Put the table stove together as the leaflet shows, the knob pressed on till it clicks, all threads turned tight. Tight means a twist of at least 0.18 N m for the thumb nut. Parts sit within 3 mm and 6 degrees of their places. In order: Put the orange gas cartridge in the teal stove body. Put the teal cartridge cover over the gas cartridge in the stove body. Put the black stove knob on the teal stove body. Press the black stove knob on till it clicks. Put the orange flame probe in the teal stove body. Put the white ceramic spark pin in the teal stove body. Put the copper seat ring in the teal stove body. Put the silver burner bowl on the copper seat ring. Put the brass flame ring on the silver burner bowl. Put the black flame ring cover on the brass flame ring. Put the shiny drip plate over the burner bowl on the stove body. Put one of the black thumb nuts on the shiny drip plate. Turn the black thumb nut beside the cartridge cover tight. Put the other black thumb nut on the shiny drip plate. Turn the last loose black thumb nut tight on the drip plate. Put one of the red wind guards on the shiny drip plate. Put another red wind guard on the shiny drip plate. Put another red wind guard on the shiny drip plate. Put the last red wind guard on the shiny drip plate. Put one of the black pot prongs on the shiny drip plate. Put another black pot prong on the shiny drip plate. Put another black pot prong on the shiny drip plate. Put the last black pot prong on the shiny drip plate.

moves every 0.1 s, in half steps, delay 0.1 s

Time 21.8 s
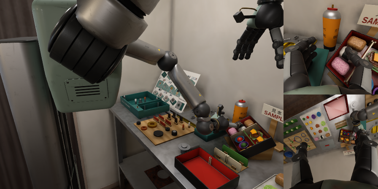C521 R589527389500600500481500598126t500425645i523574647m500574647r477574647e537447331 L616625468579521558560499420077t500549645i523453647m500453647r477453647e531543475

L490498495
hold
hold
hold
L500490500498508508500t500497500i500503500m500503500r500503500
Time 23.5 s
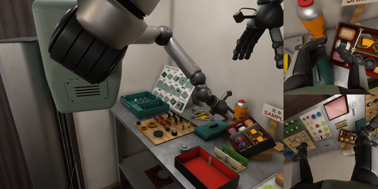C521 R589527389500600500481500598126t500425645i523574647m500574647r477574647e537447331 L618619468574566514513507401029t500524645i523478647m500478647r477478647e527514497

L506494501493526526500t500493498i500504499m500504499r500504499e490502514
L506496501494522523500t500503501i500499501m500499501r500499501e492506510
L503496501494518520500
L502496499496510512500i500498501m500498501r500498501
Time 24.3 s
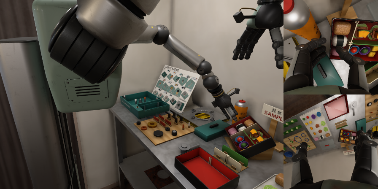C521 R589527389500600500481500598126t500425645i523574647m500574647r477574647e537447331 L620619468557582493488500401025t500523645i523480647m500480647r477480647e524513501

hold
L512498497501498502500t500499500i500502500m500502500r500502500
L527498494499498503500t500495500i500505500m500505500r500505500
L533502493498498504500
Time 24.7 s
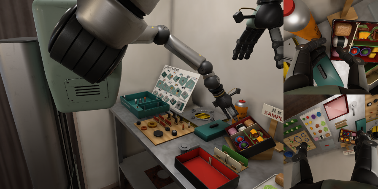C521 R589527390500600500481500598126t500425645i523574647m500574647r477574647e537447331 L623619468556583493489499401023t500522645i523481647m500481647r477481647e526514498

L532506494499498506500t500495500i500504500m500504500r500504500
L525510494t500497499i500502499m500502499r500502499
L515512497t500491497i500505498m500505498r500505498
L504510500t500499500i500501500m500501500r500501500
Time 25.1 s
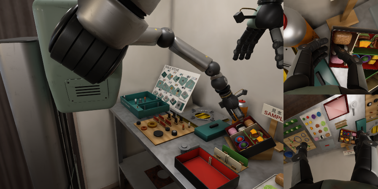C521 R589528389500600500481500598126t500425645i523574647m500574647r477574647e537447331 L629621467554584493490498400015t500518644i523485646m500485646r477485646e530517493

Lt500495499i500502500m500502500r500502500
Lt500502502i500498501m500498501r500498501
Lt500502501
L499498498
L502500499
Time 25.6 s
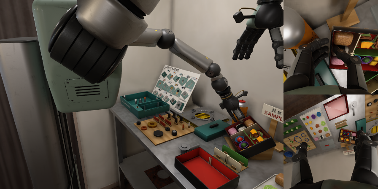C521 R589527389500600500481500598126t500425645i523574647m500574647r477574647e537447331 L629622467554584493490498400012t500515645i523485646m500485646r477485646e530518492

L502504499
L502506499
L503506498
L497496499
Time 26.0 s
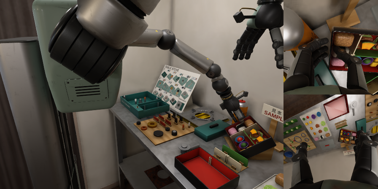C521 R589527389500600500481500598126t500425645i523574647m500574647r477574647e537447331 L630623467554584493490498401013t500516645i523485646m500485646r477485646e531519490

L494496499
L497498499
hold
hold
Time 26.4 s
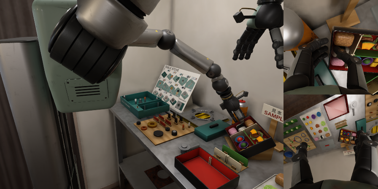C521 R589528389500600500481500598126t500425645i523574647m500574647r477574647e537447331 L630623467554584493490498400013t500516645i523485646m500485646r477485646e531519491

hold
Lt500499500i500501500m500501500r500501500
Lt500496500i500505500m500505500r500505500
hold
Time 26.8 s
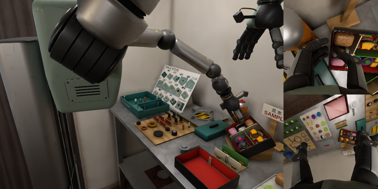C521 R589527389500600500481500598126t500425645i523574647m500574647r477574647e537447331 L630623467554584493490498400013t500516645i523485646m500485646r477485646e531519491

Lt500496500i500505500m500505500r500505500
Lt500496500i500505500m500505500r500505500
Lt500496500i500505500m500505500r500505500
Lt500496500i500505500m500505500r500505500
